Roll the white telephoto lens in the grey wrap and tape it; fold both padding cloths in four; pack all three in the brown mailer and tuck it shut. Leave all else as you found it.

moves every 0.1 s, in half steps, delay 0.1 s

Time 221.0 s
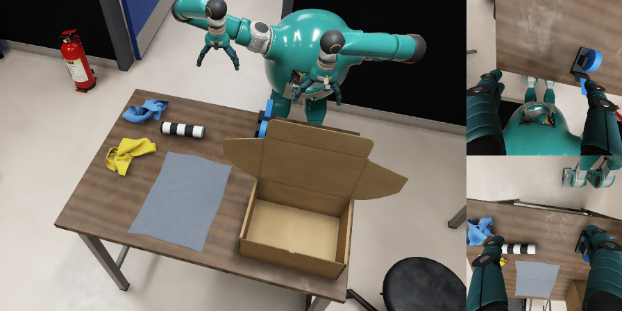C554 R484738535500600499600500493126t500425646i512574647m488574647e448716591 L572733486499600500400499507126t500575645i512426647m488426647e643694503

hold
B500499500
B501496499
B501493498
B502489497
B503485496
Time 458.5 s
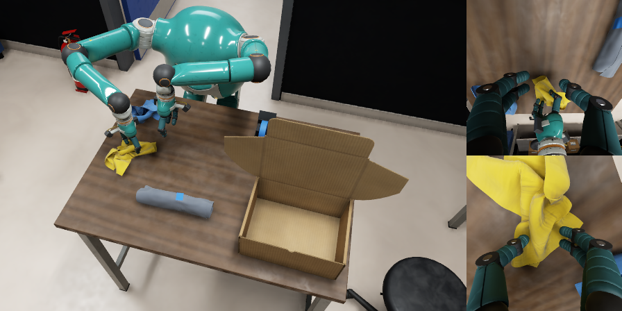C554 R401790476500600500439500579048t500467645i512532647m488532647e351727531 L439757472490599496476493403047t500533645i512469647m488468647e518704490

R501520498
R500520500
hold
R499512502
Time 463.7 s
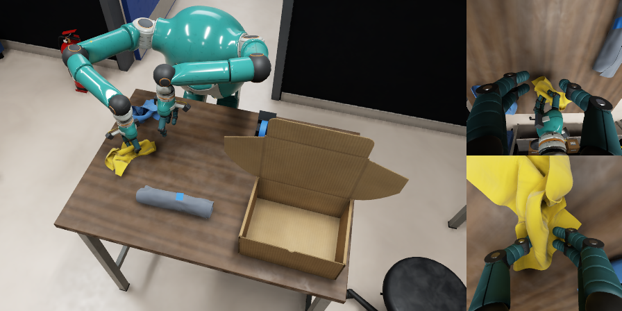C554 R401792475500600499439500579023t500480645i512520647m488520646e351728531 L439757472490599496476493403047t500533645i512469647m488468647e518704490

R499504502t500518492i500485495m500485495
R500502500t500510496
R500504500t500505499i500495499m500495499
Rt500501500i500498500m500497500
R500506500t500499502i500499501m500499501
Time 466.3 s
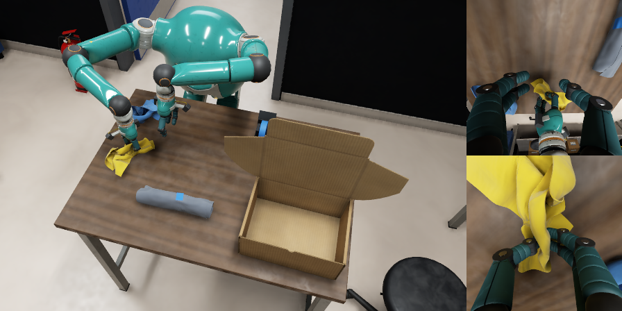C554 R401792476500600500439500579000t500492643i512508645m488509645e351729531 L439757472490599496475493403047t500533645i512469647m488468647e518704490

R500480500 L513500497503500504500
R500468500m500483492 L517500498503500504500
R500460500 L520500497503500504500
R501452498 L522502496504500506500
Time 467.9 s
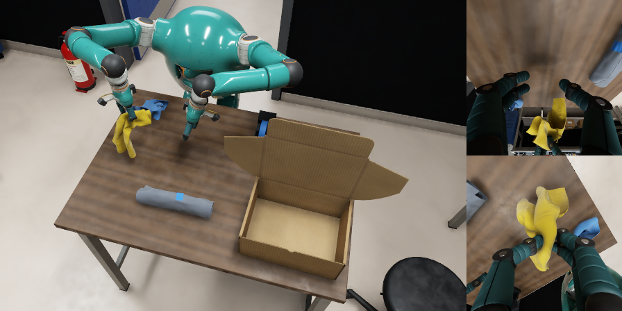C554 R407747476500600500443500582000t500492643i512508645m488509645e360709531 L460757468470595504476497403047t500533645i512469647m488468647e545711492

R522440500500506500500e533460501 L535504493504500509500
R525442499500506500500e536456505 L537504494505502507500
R526446502499506502500e536464500 L535504493505502507500
R522454500e532476499 L530506493505500507500
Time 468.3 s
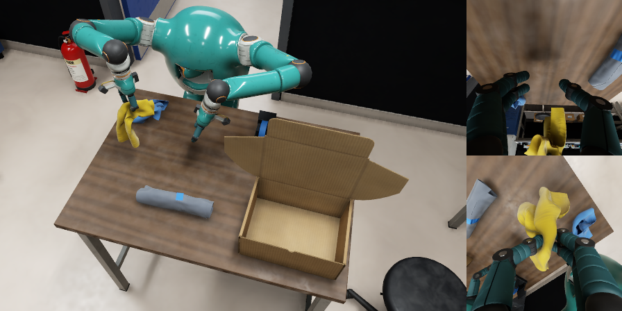C554 R411734476500600500446500584000t500492643i512508645m488509645e367702531 L467758467464593508475499403047t500533645i512469647m488468647e553714495

R521462499500504500500 L525504495504500506500
R516470499 L521502498502500505500
R513476500500502500500 L517502498
R509484500500502500500 L511502497501500503500
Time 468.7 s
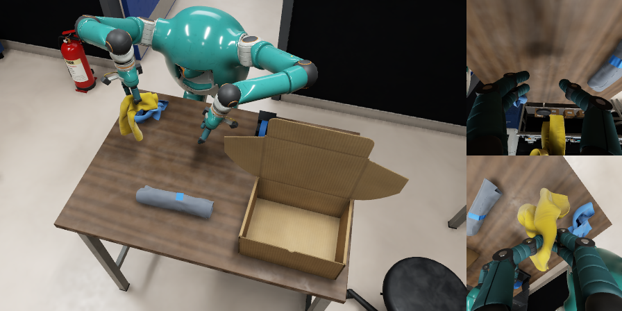C554 R415727476500600500448500586000t500492643i512508645m488509645e373697531 L472759466460591510475500403047t500533645i512469647m488468647e559717497

L505502498
hold
R500500500
hold
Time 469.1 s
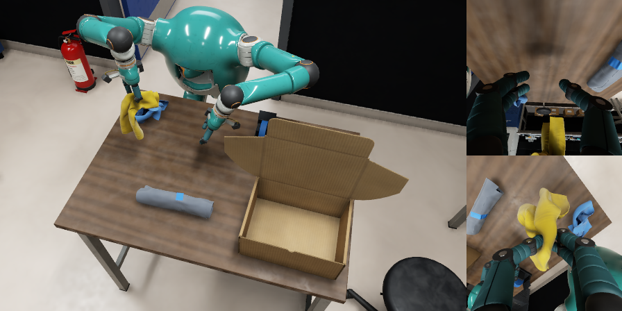C554 R416725476500600500449500586000t500492643i512508645m488509645e375696531 L473759465459590510475500403047t500533645i512469647m488468647e561717498

hold
hold
hold
hold
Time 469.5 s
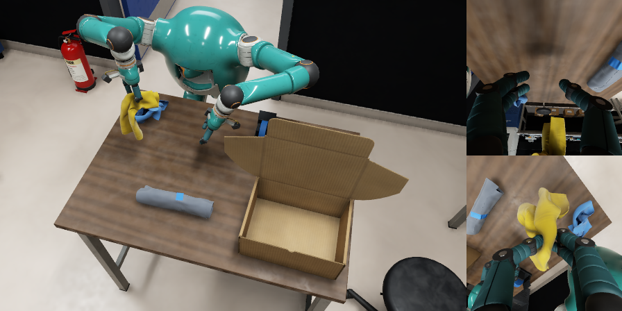C554 R416725476500600500449500586000t500492643i512508645m488509645e375696531 L473759465459591510475500403047t500533645i512469647m488468647e561717498

hold
L500498500
hold
hold
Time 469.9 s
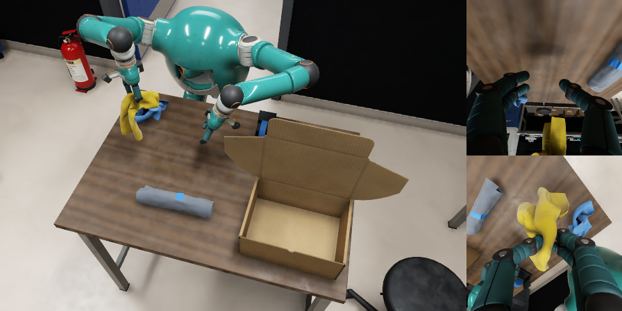C554 R416725476500600500449500586000t500492643i512508645m488509645e375696531 L473759465459591510475500403047t500533645i512469647m488468647e560717498

L499500502
hold
L500500500
hold
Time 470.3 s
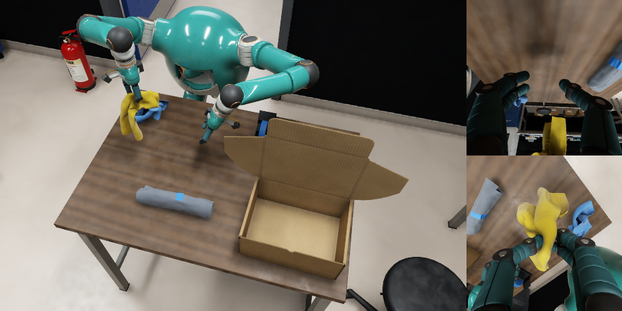C554 R416725476500600500449500586000t500492643i512508645m488509645e375696531 L473759466459591510475500403047t500533645i512469647m488468647e560717498

hold
hold
hold
hold
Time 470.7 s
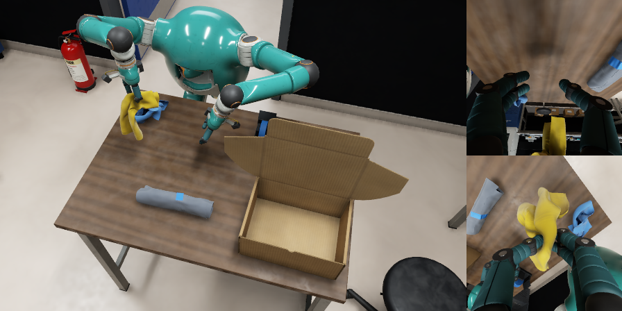C554 R416725476500600500449500586000t500492643i512508645m488509645e375696531 L473759466459591510475500403047t500533645i512469647m488468647e560717498

R500500500500504500500 L499500502502500501500
R501500498500508500500 L498500504501500503500
R499500497500512500500 L496498503502498505500
R500500496500514500500 L495498504503498508500
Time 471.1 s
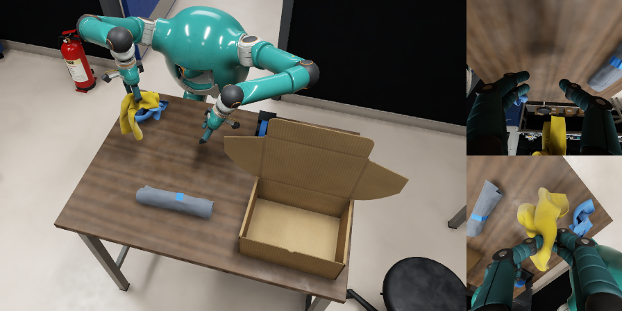C554 R416725476500600500453500588000t500492643i512508645m488509645e375696531 L473759466458590511475500403047t500533645i512469647m488468647e561717498

R498500495500518500500 L495498506502496510500
R499500493500524500500 L494498508501496512500
R499500493500528500500 L493498510502496514500
R499500493500530500500 L490498511502494517500
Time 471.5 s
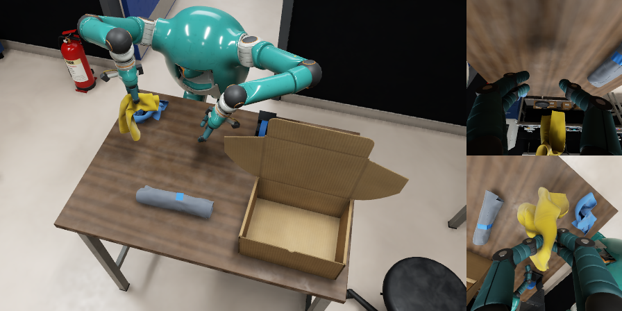C554 R416725475500600500467500594000t500492643i512508645m488509645e376696530 L471758468450586511478499402047t500533645i512469647m488468647e563718500

R497502492499532502500 L490498511504494518500
R497502492499532502500 L487498511502494517500
R497500492500532500500 L487498511502494517500
R497500492500532500500 L487496511502494517500
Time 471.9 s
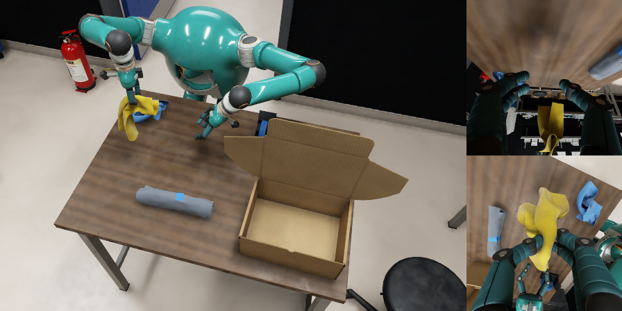C554 R416726473500600500490500599000t500492643i512508645m488509645e377696530 L469758470439579510483498402047t500533645i512469647m488468647e567720502

R497500492500530500500 L488496510503494515500
R498500490500532500500 L488498510505494516500
R498500490500532500500 L486498511504496518500e514502512
R499500493499532502500 L486498511502496517500
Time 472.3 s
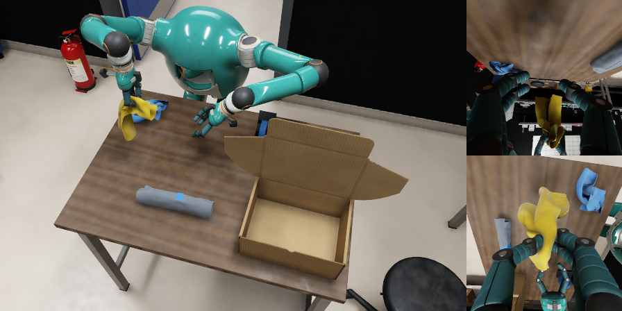C554 R415726471501600500514500599000t500492643i512508645m488509645e379695530 L466757472430571509487500401047t500533645i512469647m488468647e571722504

R499500493499532502500 L486498511502494517500
R497500492500532500500 L487498511502494517500
R497500492500530500500 L486496511502494517500
R497500492500532500500 L483498511501494516500
